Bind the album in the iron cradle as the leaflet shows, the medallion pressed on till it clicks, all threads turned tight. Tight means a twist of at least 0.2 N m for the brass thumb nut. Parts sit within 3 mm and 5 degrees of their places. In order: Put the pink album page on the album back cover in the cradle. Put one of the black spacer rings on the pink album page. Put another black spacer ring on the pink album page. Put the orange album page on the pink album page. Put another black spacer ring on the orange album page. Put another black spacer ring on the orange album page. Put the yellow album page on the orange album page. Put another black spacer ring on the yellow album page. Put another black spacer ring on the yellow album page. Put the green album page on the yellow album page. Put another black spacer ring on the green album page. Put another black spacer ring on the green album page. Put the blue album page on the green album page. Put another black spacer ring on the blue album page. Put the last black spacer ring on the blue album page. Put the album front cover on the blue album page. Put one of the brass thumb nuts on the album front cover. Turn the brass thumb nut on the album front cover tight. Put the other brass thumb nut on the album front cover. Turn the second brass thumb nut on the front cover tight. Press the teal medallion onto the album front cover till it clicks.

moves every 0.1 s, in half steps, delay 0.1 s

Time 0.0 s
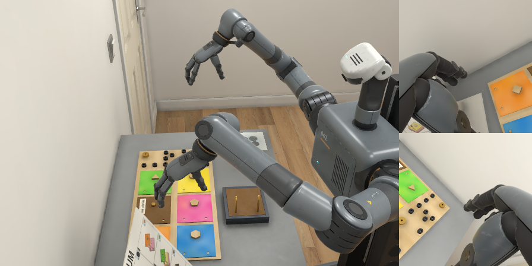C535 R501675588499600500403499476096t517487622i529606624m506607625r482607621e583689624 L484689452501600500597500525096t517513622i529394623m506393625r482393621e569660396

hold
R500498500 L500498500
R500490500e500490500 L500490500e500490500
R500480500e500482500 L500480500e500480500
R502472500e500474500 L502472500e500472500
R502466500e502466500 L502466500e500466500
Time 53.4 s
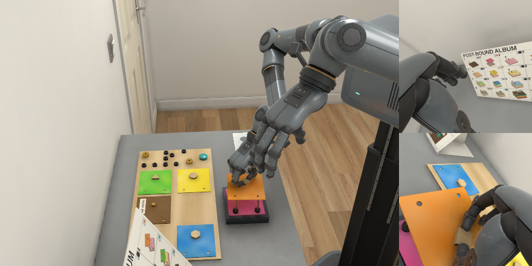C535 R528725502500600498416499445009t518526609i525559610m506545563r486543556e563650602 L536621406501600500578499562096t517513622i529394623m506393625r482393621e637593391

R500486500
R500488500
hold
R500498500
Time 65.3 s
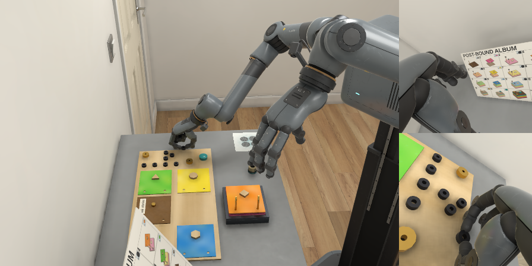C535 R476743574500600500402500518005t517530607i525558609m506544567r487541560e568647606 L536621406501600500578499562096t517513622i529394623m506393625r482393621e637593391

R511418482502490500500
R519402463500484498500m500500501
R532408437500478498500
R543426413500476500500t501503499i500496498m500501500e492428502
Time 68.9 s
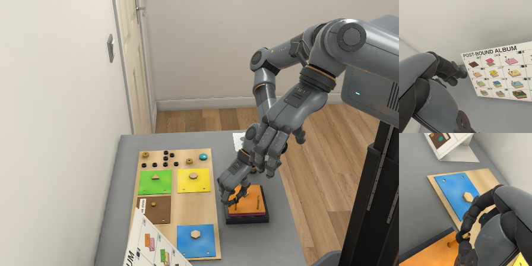C535 R519732486500600500415500447005t517530607i525558609m506545567r487542559e555663586 L536621406501600500578500562096t517513622i529394623m506393625r482393621e637593391

R500534500
R500528500
R500522500
R500512500
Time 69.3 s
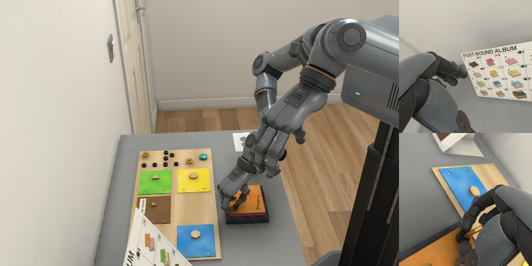C535 R519738486500600500415500447005t517530607i525558609m506545567r487542559e556666585 L536621406501600500578500562096t517513622i529394623m506393625r482393621e637593391

hold
hold
Rt500501500
Ri500499500
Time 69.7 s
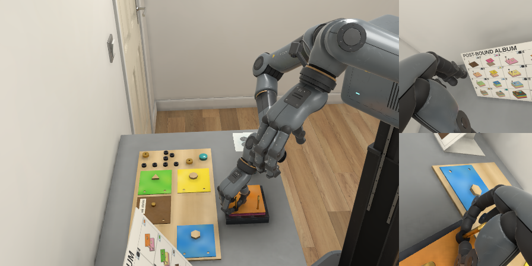C535 R519739486500600500415500447005t517530607i525558609m506545567r487542559e556666585 L536621406501600500578500562096t517513622i529394623m506393625r482393621e637593391

R500498500t500499500i500501500
Rt500499500i500502500
Rt500498500i500502500
Rt500497500i500503500
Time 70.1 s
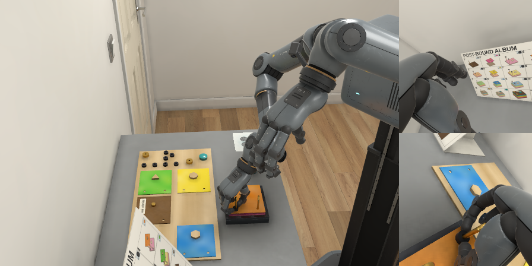C535 R519739486500600500415500447007t517528608i525560609m506545567r487542559e556666585 L536621406501600500578499562096t517513622i529394623m506393625r482393621e637593391

Rt500494500i500507500m500500501r500500501
Rt500491501i501511500m500499504r500499504
Rt501495500m500500505r500499505
Rm500500505r500499505
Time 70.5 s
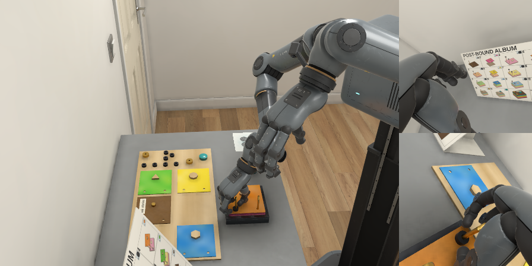C535 R519739486500600500415500447020t517520608i526570609m506544570r487541563e556666585 L536621406501600500578499562096t517513622i529394623m506393625r482393621e637593391

Rm500500504r500499503
Rr500499502
R500496500m500500502
R500476500r500500501e488484506
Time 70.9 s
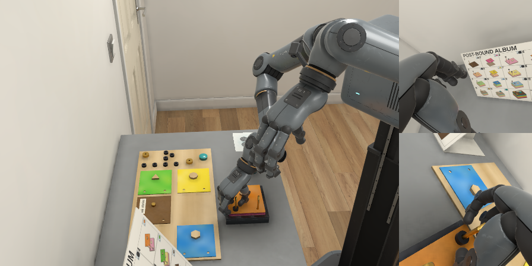C535 R519739486500600500415500447021t518520608i526572610m506544574r487540566e556666585 L536621406501600500578499562096t517513622i529394623m506393625r482393621e637593391

R500450500
R498420504
R492404512
R473422541500502498500
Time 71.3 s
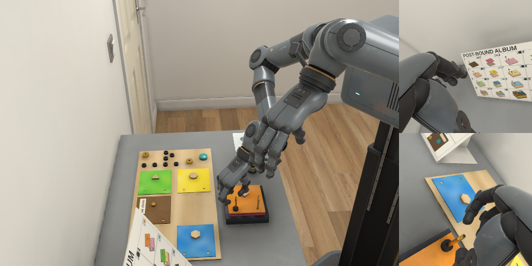C535 R519725486500600500415500447021t518520608i526572610m506544575r487540567e553661587 L536621406501600500578499562096t517513622i529394623m506393625r482393621e637593391

R450450571500506498500e494410552
R437478590500508500500e504406552
R433494596500510500500e511414544
R431502596500510500500e513422534
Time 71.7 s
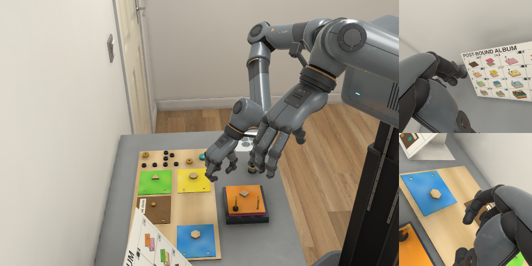C535 R506716505500600500413500452021t518520608i526572610m506544575r487540567e553639600 L536621406501600500578499562096t517513622i529394623m506393625r482393621e637593391

R431502596500510500500e511426524
R433500596502512500500e508432516
R433500596502514500500e506440510
R431502598500514500500e504446504
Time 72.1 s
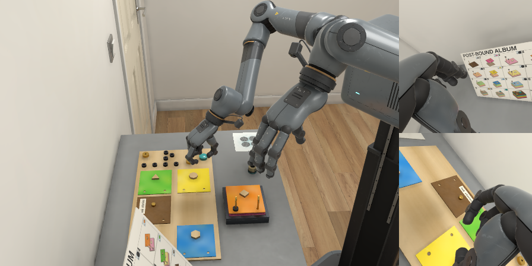C535 R493716523500600500409500458021t518520608i526572610m506544575r487540567e555627603 L536621406501600500578500562096t517513622i529394623m506393625r482393621e637593391

R431502598500512500500
R433502596500512502500
R433504596500512502500
R433510594502512500500
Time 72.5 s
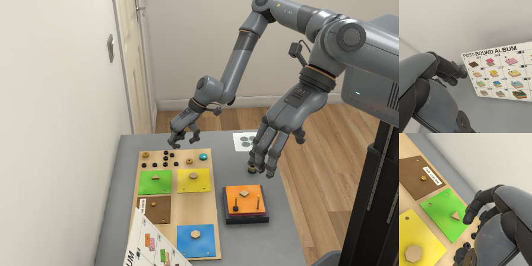C535 R476716547500600499405500468021t518520608i526572610m506544575r487540567e555616604 L536621406501600500578500562096t517513622i529394623m506393625r482393621e637593391

R433520594502512500500
R436538586500510502500
R444560578500510502500
R458580559500508500500
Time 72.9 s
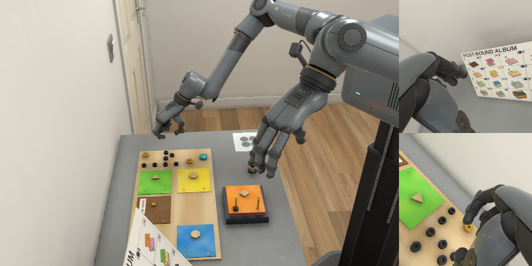C535 R462724567500600499403500476021t518520608i526572610m506544575r487540567e553624602 L536621406501600500578500562096t517513622i529394623m506393625r482393621e637593391

R473590537502506500500
R488578514
R498558502
R502530498
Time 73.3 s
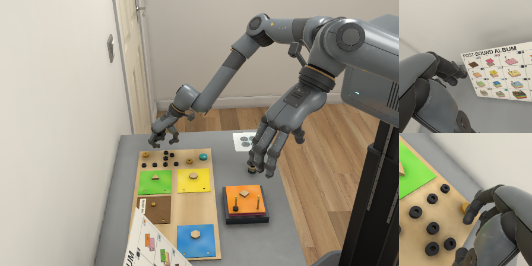C535 R459740572501600500402501478021t518520608i526572610m506544575r487540567e551639598 L535621406501600500578500562096t517513622i529394623m506393625r482393621e637592391

R502510498
hold
hold
R500516500t500503500i500497500
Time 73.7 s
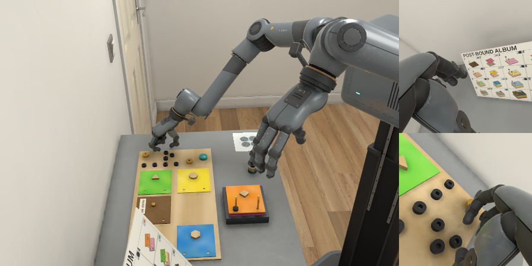C535 R459742572500600500402500478021t518520608i526572610m506544575r487540567e552641598 L536621406501600500578500562096t517513622i529394623m506393625r482393621e637593391

R498530498t500505500i500494500
R498528498
R500518498i500494500
R502510500t500502500i500494500
